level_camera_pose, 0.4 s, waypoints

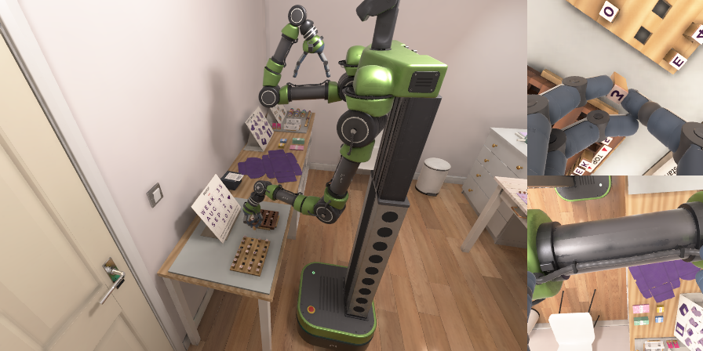R 208 244 1182, 0 100 0, -98 0 22, 126, tips 0 -75 146, 12 74 147, -12 74 147. L -84 944 944, 5 100 -2, -97 4 -23, 0, tips 0 13 145, 12 -10 144, -12 11 129. Base. Camera 1831, -2 56 83, 100 3 0
R552561546500600500402500522126t500500500i500500500m500500500 L479736486505600498403504477000t500500500i500500500m500500500 B500500500

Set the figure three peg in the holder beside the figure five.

L477737510505600499403505474000t500493498i500506497m500502500
